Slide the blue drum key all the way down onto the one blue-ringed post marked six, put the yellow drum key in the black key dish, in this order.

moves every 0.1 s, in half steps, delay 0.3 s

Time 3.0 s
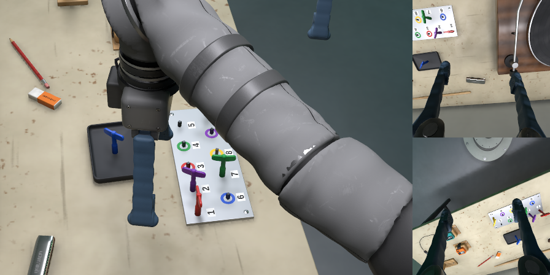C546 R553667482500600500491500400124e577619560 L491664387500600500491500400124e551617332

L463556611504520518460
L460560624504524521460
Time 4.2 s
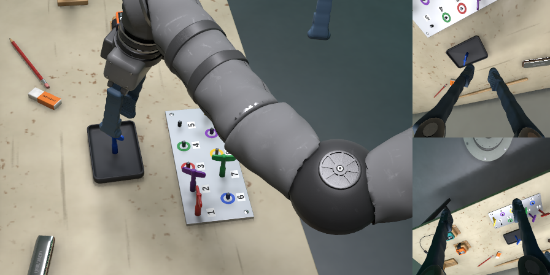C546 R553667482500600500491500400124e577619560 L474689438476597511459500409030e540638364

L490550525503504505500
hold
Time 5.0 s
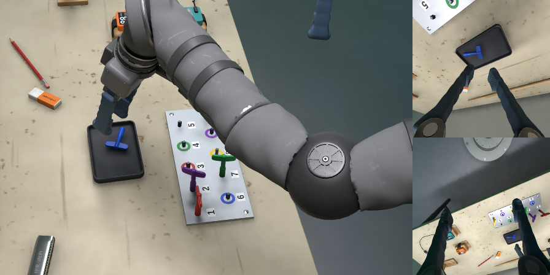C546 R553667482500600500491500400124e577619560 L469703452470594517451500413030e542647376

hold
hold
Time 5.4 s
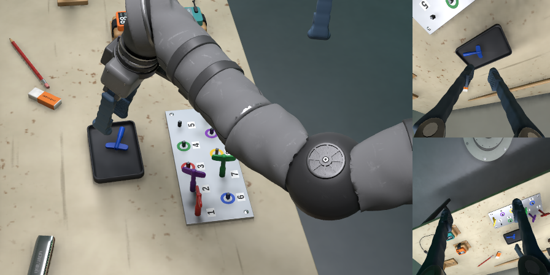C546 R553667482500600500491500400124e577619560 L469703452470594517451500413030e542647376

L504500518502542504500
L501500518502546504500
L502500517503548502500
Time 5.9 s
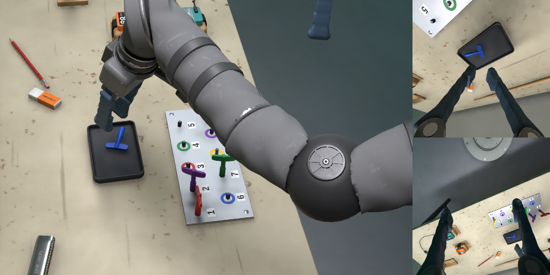C546 R553667482500600500491500400124e577619560 L470703453471594520441500419023e542648376

L504502518505550504500
L504502518505550504500
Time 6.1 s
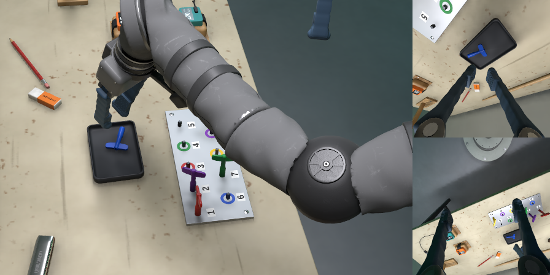C546 R553667482500600500491500400124e577619560 L470703455474593525431500427023e542648376

L504502518505550504500
L502502517504548501500
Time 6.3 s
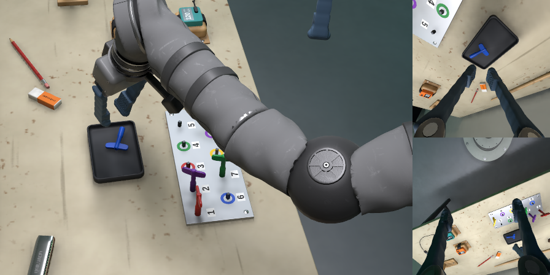C546 R553667482500600500491500400124e577619560 L470703456477593529422500437023e542649376

L503502515504548501500
L503504515504548501500
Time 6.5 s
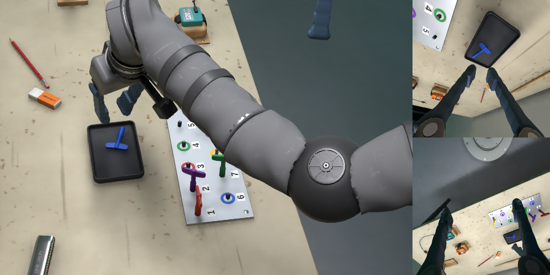C546 R553667482500600500491500400124e577619560 L470703457480592533414500449023e542649377

L503504515504548501500
L504510514504544501500
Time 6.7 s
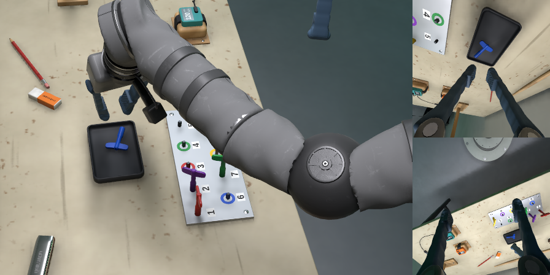C546 R553667482500600500491500400124e577619560 L471703459484592536408500461023e542649379

L503512512503538502500
L502512507502526501500
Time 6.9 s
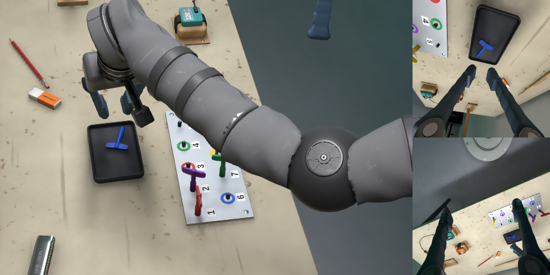C546 R553667482500600500491500400124e577619560 L471703460489591539404500474023e542649381

hold
L500504500
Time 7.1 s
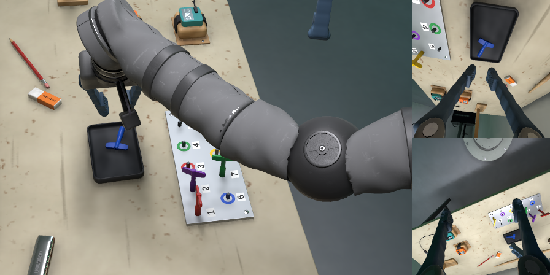C546 R553667482500600500491500400124e577619560 L471704461495591541401500486023e542648385

hold
hold
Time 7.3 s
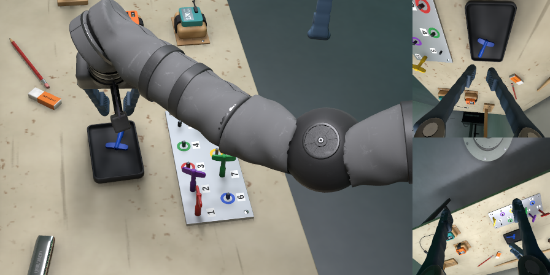C546 R553667482500600500491500400124e577619560 L471705462498590542400500495023e542648388

hold
L500522500
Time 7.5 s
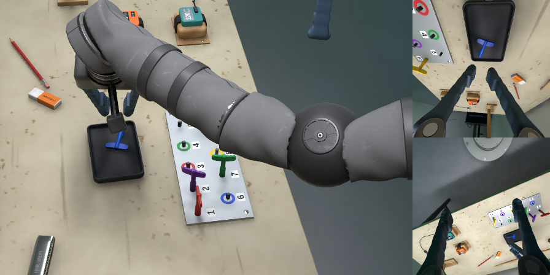C546 R553667482500600500491500400124e577619560 L471705462499591542400500498023e542647389

L501544498500502500500
L501564498
L500568500
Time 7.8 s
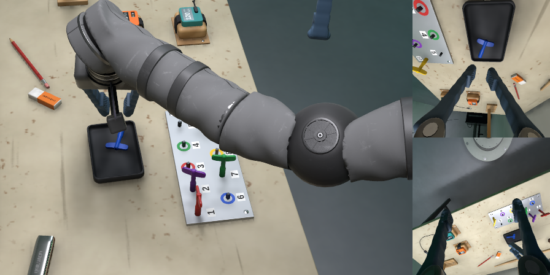C546 R553667482500600500491500400124e577619560 L471705462499591542400500498023e542647389

L500556500
L500542500
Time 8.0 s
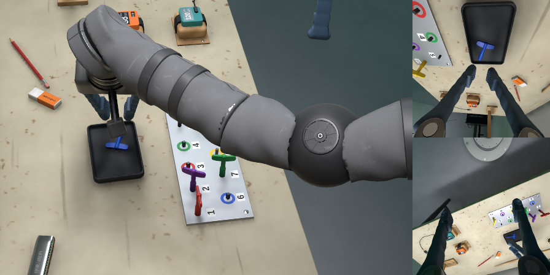C546 R553667482500600500491500400124e577619560 L471709462499591542400500498023e542648389

L500530500
L498524499
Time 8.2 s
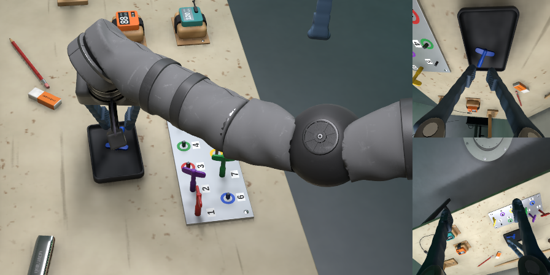C546 R553667482500600500491500400124e577619560 L471715462500591542400500499023e543650391

hold
L500508500
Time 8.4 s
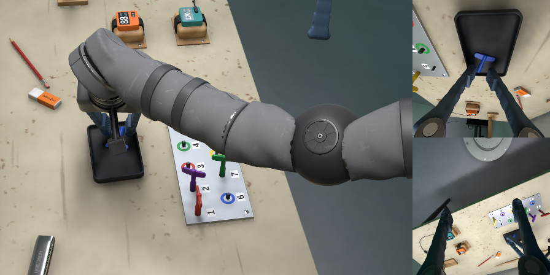C546 R553667482500600500491500400124e577619560 L471718462500591542400500499023e544651392

hold
hold
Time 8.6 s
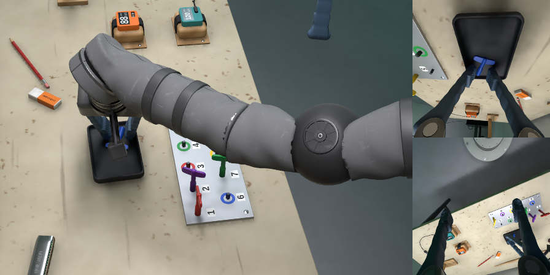C546 R553667482500600500491500400124e577619560 L471720462499591543400500499023e544652393

L500506500500500500490
L500506500500500500490
L500506500500500500490
hold
L500504500500500500494
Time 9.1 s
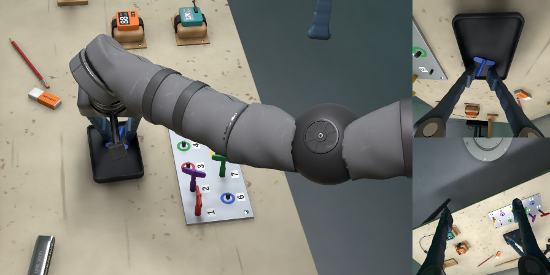C546 R553666482500600500491500400124e577619560 L471720462499591542400500499023e544652393

hold
hold
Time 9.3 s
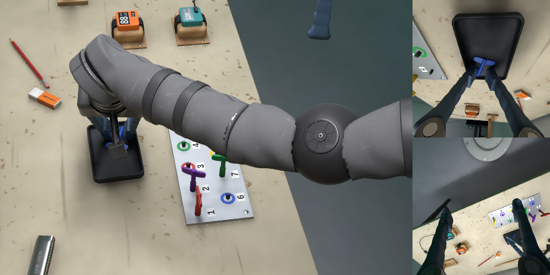C546 R553667482500600500491500400124e577619560 L471720462499590543400500499013e544652393

hold
hold
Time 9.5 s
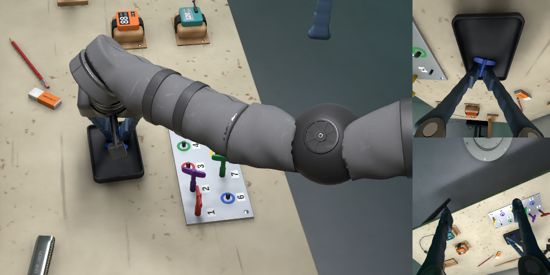C546 R553667482500600500491500400124e577619560 L471720462499590543400500499008e544652393

hold
L501488498
L501474493497498500500
L500466472490488500500
L501468444480478499500
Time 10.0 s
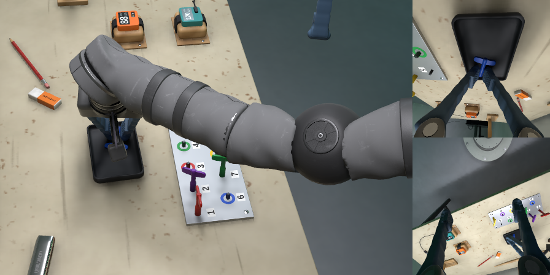C546 R553667482500600500491500400124e577619560 L471720462499590543400500499008e544652393

L501478424474468497500e491490434
L504488414471464495500
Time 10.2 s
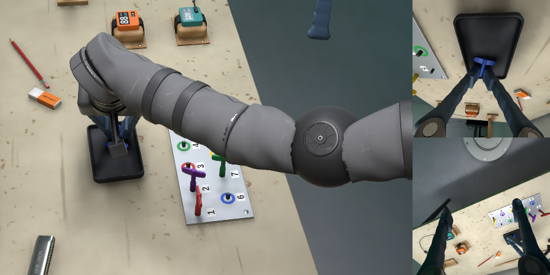C546 R553667482500600500491500400124e577619560 L471718462499591542400500498008e544652392

L504494421474468494500
L504500434479474494500
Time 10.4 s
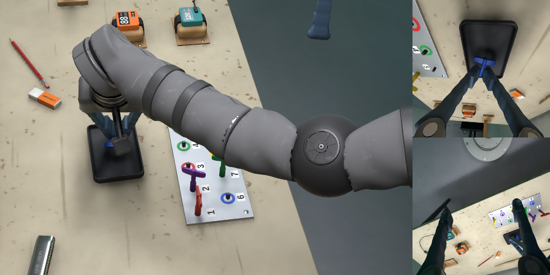C546 R553667482500600500491500400124e577619560 L471716457496593537400499492008e543652388

L504500457
hold
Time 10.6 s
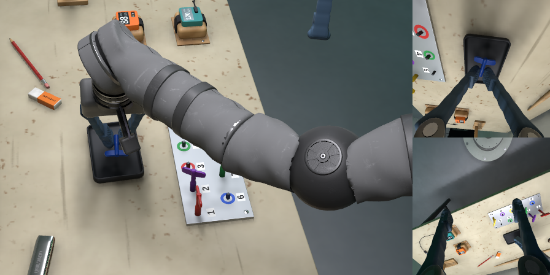C546 R553667482500600500491500400124e577619560 L472714450494596529402499481008e543651383

hold
L500500497
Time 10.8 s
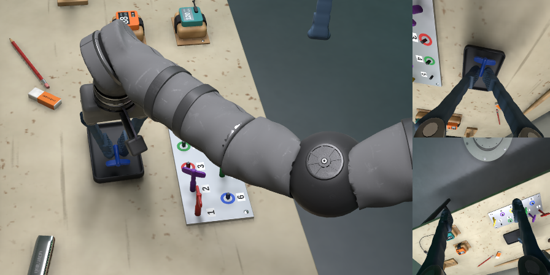C546 R553667482500600500491500400124e577619560 L472715445493597523403499475008e542650380

hold
hold
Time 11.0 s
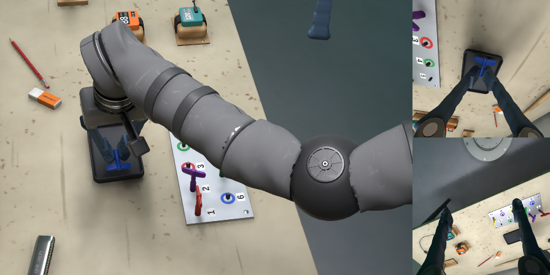C546 R553667482500600500491500400124e577619560 L472714443494597522404500473008e542650378

L499512502
L499524502
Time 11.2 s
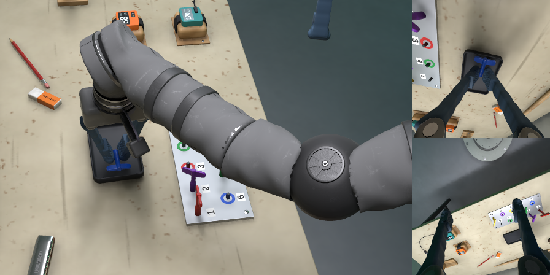C546 R553667482500600500491500400124e577619560 L472714443494597521404500473008e542650378

L499530502
L500526500500500500511
L500516500
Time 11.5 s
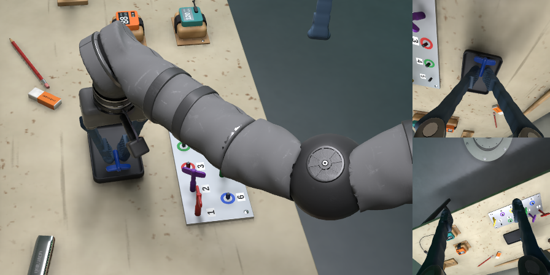C546 R553667482500600500491500400124e577619560 L472715443494597521404500473008e542650378

hold
hold
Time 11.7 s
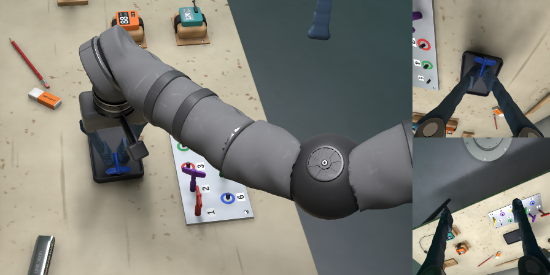C546 R553667482500600500491500400124e577619560 L472717443494597521404500473008e543651379

hold
hold
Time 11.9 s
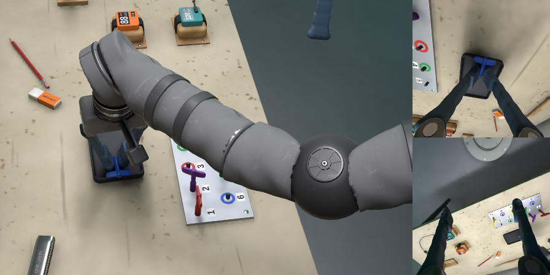C546 R553667482500600500491500400124e577619560 L472719443494597522404500473008e543651380

hold
hold
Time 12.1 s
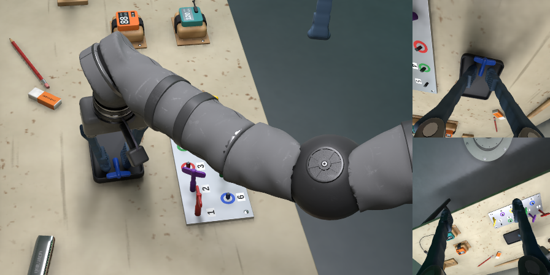C546 R553667482500600500491500400124e577619560 L472719443494597522404500473019e543652380

L500502500513500503500
L500502500525502507500
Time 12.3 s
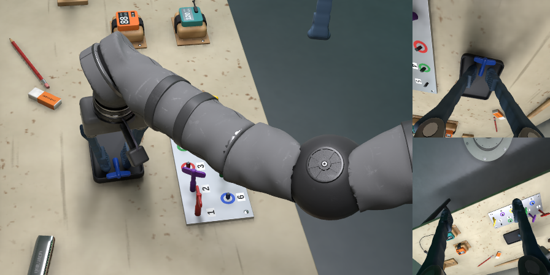C546 R553667482500600500491500400124e577619560 L472719443494597522404500473019e543652380

L500504497537504509500
L500502497540506511500
L500504497537506509500
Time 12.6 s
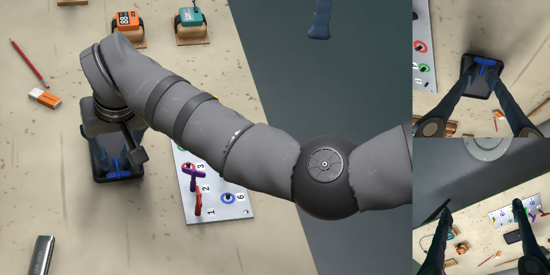C546 R553667482500600500491500400124e577619560 L472719444494597522404500473019e543652379

L500506497529504508500
L500506497519502505500
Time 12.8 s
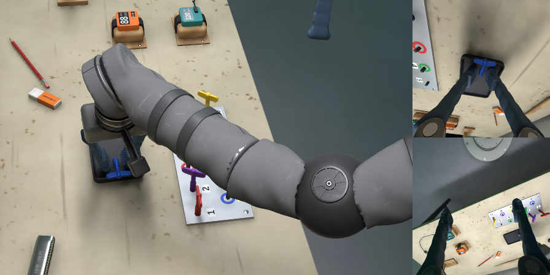C546 R553667482500600500491500400124e577619560 L472720443492595531403500474019e545655374

hold
hold
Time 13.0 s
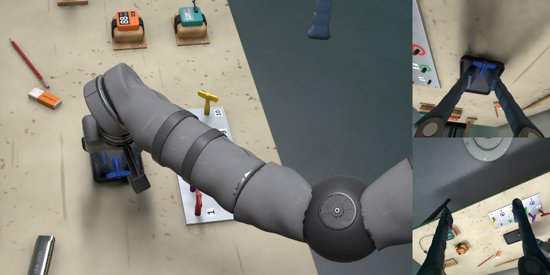C546 R553667482500600500491500400124e577619560 L472720443490591541403500476019e547658368

hold
hold
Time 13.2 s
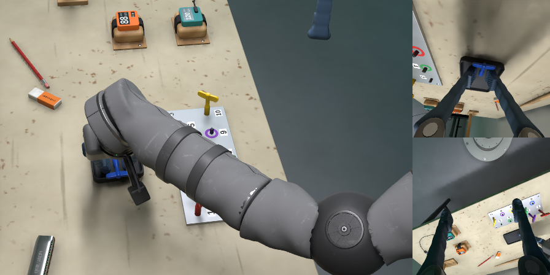C546 R553666482500600500491500400124e577619560 L472720443488587547403500476019e549661365

hold
hold
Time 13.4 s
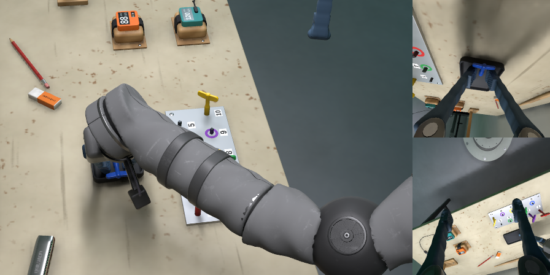C546 R553667482500600500491500400124e577619560 L472720443488586549403500477019e549661365

hold
hold
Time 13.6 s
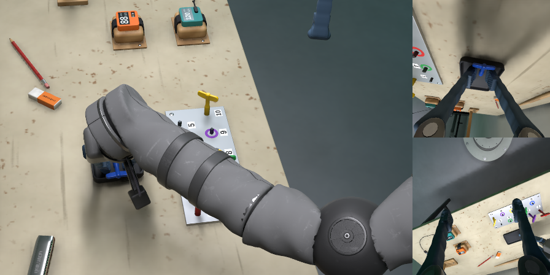C546 R553667482500600500491500400124e577619560 L472720443488586549403500477019e549661365

hold
L501502498
L501498498
L501498496
L501500496
L501504496
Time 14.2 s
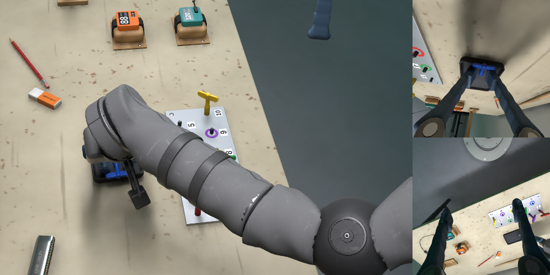C546 R553667482500600500491500400124e577619560 L472720443488586549403500477019e549661365

L501506498
L501506498500500500488
